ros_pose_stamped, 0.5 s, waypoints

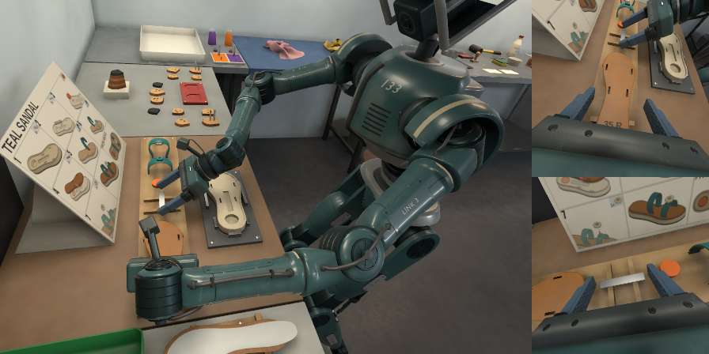R 620 29 861, 78 6 -62, 8 -100 0, 90. L 600 257 893, 2 -76 -65, -100 -2 0, 86. Base. Camera 559 692 1443, -23 -77 -60, -97 18 14
right_pose: {position: {x: 0.6195, y: 0.0294, z: 0.8612}, orientation: {x: -0.900, y: -0.036, z: -0.434, w: 0.016}}
right_gripper: {position: 0.0900}
left_pose: {position: {x: 0.5996, y: 0.2572, z: 0.8931}, orientation: {x: 0.650, y: -0.636, z: 0.298, w: 0.292}}
left_gripper: {position: 0.0860}
base: {forward: 0.0000, left: 0.0000, turn_left: 0.000}

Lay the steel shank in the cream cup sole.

right_pose: {position: {x: 0.6196, y: 0.0299, z: 0.8586}, orientation: {x: -0.900, y: -0.036, z: -0.434, w: 0.016}}
right_gripper: {position: 0.0650}
left_pose: {position: {x: 0.5997, y: 0.2571, z: 0.8929}, orientation: {x: 0.650, y: -0.636, z: 0.298, w: 0.292}}
base: {forward: -0.0001, left: -0.0002, turn_left: 0.000}
